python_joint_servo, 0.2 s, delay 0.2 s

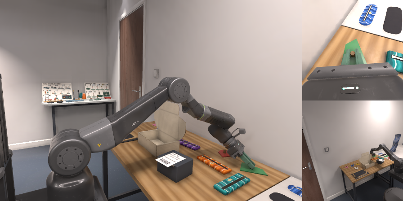R joints 3 70 39 126 -55 86, 834 -154 824, 34 -68 -65, -89 -45 0, 15. Torso joints 414. Base. Camera 22 -594 1250, 49 86 -16, 87 -49 2
arm.servo_j([0.057, 1.230, 0.675, 2.201, -0.964, 1.504])
arm.gripper.move(0.015)
torso.move(0.414)
base.move(0.000, 0.000, 0.000)

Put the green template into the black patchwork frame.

arm.servo_j([0.059, 1.192, 0.679, 2.219, -0.982, 1.471])
arm.gripper.move(0.000)
